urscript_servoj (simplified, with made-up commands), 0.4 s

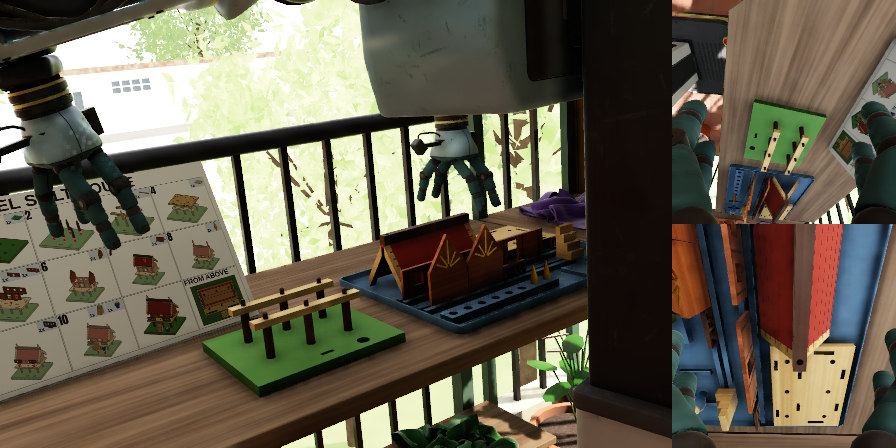R joints 65 75 -86 99 81 -71 36, 429 -392 142, -1 1 -100, 98 -18 -1, 112, tips 18 -79 123, 19 79 123, -19 80 123, -19 -79 123. L joints 47 71 -47 115 88 -88 -137, 423 276 258, 2 -21 -98, 100 7 0, 112, tips 19 66 131, 19 -66 131, -19 -66 131, -19 66 131. Torso joints 799. Base. Camera -298 556 398, 73 -65 -23, -68 -73 -11
right: servoj([1.1332, 1.3096, -1.5057, 1.7360, 1.4054, -1.2404, 0.6341])
right: rq_move(0)
right: set_thumb([0.018, -0.079, 0.123])
right: set_index([0.019, 0.079, 0.123])
right: set_middle([-0.019, 0.080, 0.123])
right: set_ring([-0.019, -0.079, 0.123])
left: servoj([0.8142, 1.2429, -0.8245, 2.0075, 1.5310, -1.5306, -2.3961])
left: rq_move(0)
left: set_thumb([0.019, 0.066, 0.131])
left: set_index([0.019, -0.066, 0.131])
left: set_middle([-0.019, -0.066, 0.131])
left: set_ring([-0.019, 0.066, 0.131])
set_torso([0.799])
set_base([0.000, 0.000, 0.0000])

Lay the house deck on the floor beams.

right: servoj([1.0523, 1.2569, -1.5245, 1.3319, 1.5187, -1.1078, 0.2700])
right: set_index([0.019, 0.080, 0.123])
left: servoj([0.8144, 1.2421, -0.8249, 2.0068, 1.5301, -1.5312, -2.3960])
left: rq_move(1)
